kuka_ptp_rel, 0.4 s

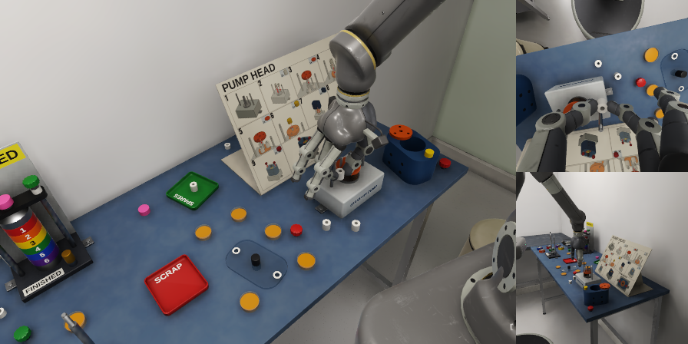R joints 39 29 38 124 -37 42 -86, 496 -33 138, 0 4 -100, -4 100 4, 12, tips 0 -18 175, 30 96 176, 0 17 177, -30 95 176. Torso joints 858. Base. Camera -13 329 703, 70 -23 -68, -38 -92 -7

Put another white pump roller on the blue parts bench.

PTP_REL {A1 -18.10, A2 5.19, A3 -10.11, A4 -0.98, A5 1.64, A6 -8.97, A7 34.91}
GRIP(0.0)
